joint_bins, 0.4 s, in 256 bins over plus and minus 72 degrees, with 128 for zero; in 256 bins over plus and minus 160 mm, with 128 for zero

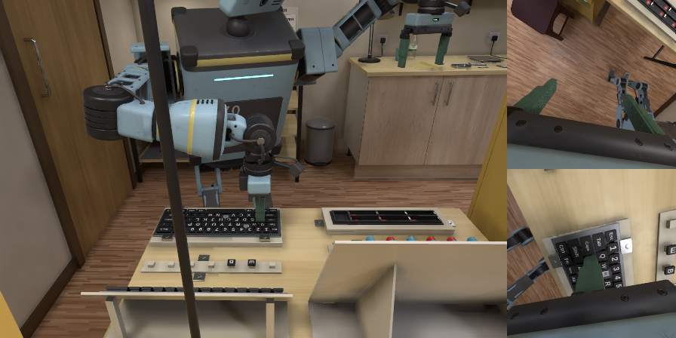R joints 116 21 -100 100 89 -80 7, 469 -48 888, 1 0 -100, 95 -30 0, 0. L joints 51 127 -7 113 129 -96 15, 302 466 1182, 0 0 -100, 0 -100 0, 110. Torso joints 417. Base. Camera 1113 -234 1357, -86 23 -46, 27 96 -2

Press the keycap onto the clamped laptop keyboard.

131 129 130 125 132 125 123 35 129 128 128 128 128 128 128 255 128 128 128 128
